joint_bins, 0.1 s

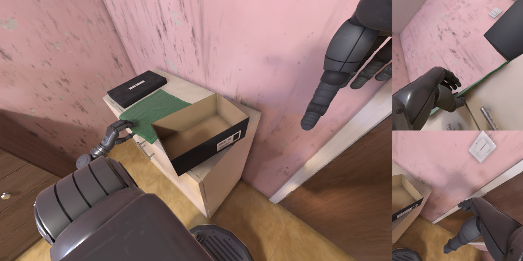R joints 141 10 -79 104 -83 100 -86, 365 52 343, 0 0 -100, 100 0 0, 96, tips 15 -12 123, 21 106 124, 4 106 125, -13 107 122, -28 104 102. L joints 2 15 95 81 111 -91 -83, 209 623 4, 93 3 -38, -38 -1 -93, 28, tips 15 -26 125, 21 -68 125, 4 -68 125, -12 -68 122, -28 -70 109. Torso joints 185. Camera 129 60 484, 42 50 -76, 68 -72 -11

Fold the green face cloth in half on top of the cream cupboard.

128 128 128 128 128 128 128 255 128 128 128 128 128 128 128 128 128 128 128 128 128 128 128 128 128 128 128 128 128 129 52 128 133 130 128 127 129 128 128 129 128 125 128 128 125 128 128
